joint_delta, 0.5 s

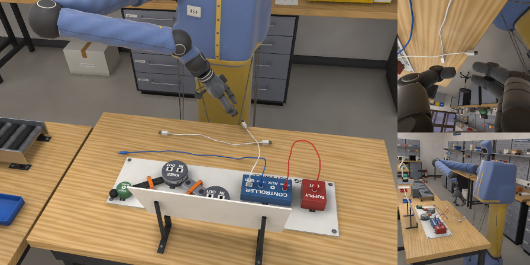R joints 98 20 -105 133 -44 -4 -6, 420 181 121, -17 51 -84, -90 -43 -8, 31, tips 0 -27 159, 15 26 160, -15 26 160. Torso joints 717. Base. Camera 1507 420 1028, -69 -25 -68, -30 95 -5

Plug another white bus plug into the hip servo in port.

R556360471429465500079501t500499500i500501500m500500500 T501 B500500500
